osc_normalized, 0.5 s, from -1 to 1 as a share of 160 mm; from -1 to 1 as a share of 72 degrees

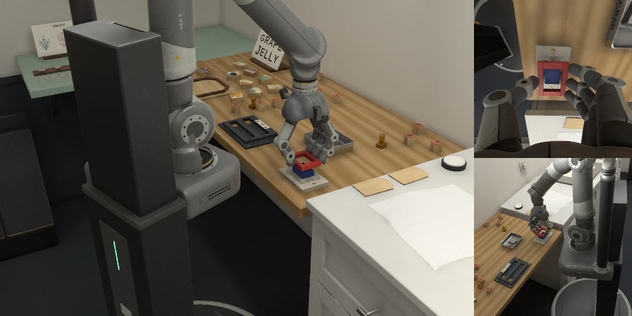R 330 -137 896, 2 -1 -100, 95 -31 2, 52, tips 0 -39 175, 30 36 178, 0 36 178, -30 36 178. Base. Camera -615 -887 1539, 60 64 -48, 71 -70 -3

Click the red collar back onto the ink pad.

[-0.003, 0.001, -0.015, 0.000, 0.000, 0.000, 0.51, 0.000, 0.000, 0.000, 0.000, 0.000, 0.000, 0.000, 0.000, 0.000, 0.000, 0.000, 0.000, 0.000, 0.000, 0.000]
